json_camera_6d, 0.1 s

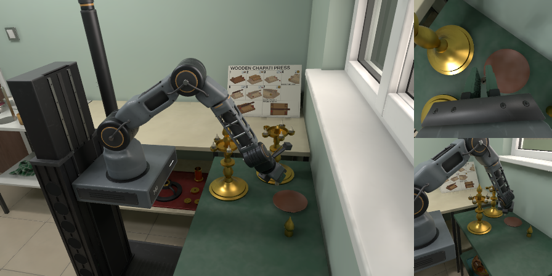R 271 145 1111, 57 47 67, 57 35 -74, 14. Base. Camera 757, -6 -88 -47
{"arm": {"position": [0.271, 0.145, 1.111], "rotation": [0.586, -0.808, 0.067, 0.574, 0.355, -0.738], "gripper": 0.014}, "base": [0.000, 0.000, 0.000]}

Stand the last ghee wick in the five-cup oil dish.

{"arm": {"position": [0.259, 0.094, 1.104], "rotation": [0.577, -0.812, 0.083, 0.594, 0.348, -0.725], "gripper": 0.011}, "base": [0.000, 0.000, 0.000]}
